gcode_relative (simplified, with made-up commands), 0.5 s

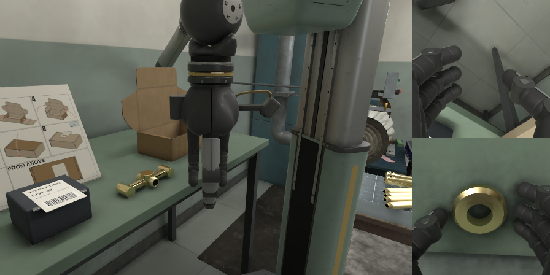R 259 -787 17, 1 0 -100, 69 72 1, 69, tips 0 -44 145, 23 43 146, 0 42 146, -23 43 146. L 344 271 162, -1 0 -100, 27 96 -1, 42, tips 0 31 145, 23 -28 147, 0 -29 147, -23 -28 147. Base. Camera 454 600 336, -29 -92 -28, -95 30 2

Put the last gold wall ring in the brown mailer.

T1 G91 G1 X-1.3 Y1.2 Z3.0 A0.3 B-0.2 C-0.1 S59.2
T1 M100 (thumb) 0.0 4.6 0.0
T1 M100 (index) 0.0 -5.3 -0.4
T1 M100 (middle) 0.0 -4.0 -0.1
T1 M100 (ring) 0.0 -4.3 -0.2
T2 G91 G1 X0.5 Y-0.5 Z0.0 A0.0 B0.0 C0.0 S41.3
